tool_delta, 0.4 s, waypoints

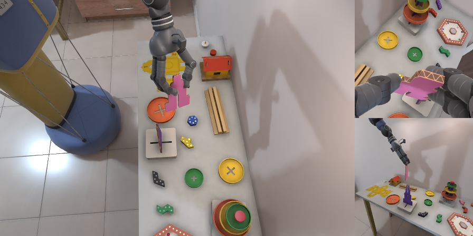R -9 661 417, 21 81 -55, -83 -15 -54, 33, tips 0 -28 177, 15 23 177, -15 30 178. Base. Camera 1038, -2 91 42, 100 2 0

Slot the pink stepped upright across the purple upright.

R512583507479494528485t500504499i500500500m500494499 B500500500
